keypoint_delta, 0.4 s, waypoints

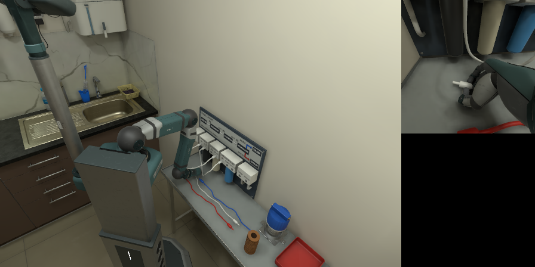R -15 1136 1089, -8 79 61, 99 0 14, 6, tips 18 31 106, 19 61 108, 6 43 73. Base. Camera 1933, 1 59 81, 100 -3 0

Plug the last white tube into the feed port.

R503502503504500499495500498t499501499i500496499m500500501 B500500500
